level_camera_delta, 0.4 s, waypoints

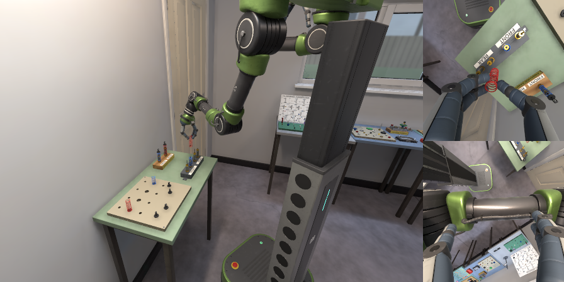R 400 -105 1110, 0 100 0, -63 0 78, 126, tips 0 -75 146, 12 74 147, -12 74 147. L -125 506 1115, 9 99 4, -90 10 -42, 12, tips 0 14 145, 12 -15 146, -12 -15 147. Base. Camera 1537, 1 43 90, 100 -2 0

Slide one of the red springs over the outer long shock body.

R500500500 L538503553501501499488t500494498i500503499m500506498 B500500500
